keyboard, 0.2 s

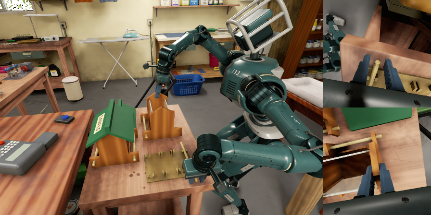R -33 402 828, -26 97 -4, -16 0 99, 12. L 112 540 416, -4 97 26, -99 0 -17, 28. Base. Camera 560, -1 50 87, 100 2 0

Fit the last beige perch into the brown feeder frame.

R> x12 L> x28
